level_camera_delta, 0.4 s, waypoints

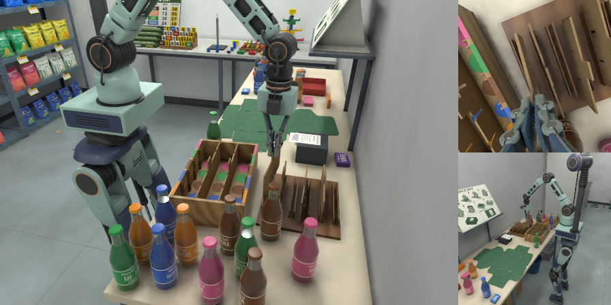R 126 464 788, 0 100 0, 94 -1 -35, 3. Base. Camera 655, 0 52 86, 100 0 0

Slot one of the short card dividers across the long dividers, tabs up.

R473449529500543501497
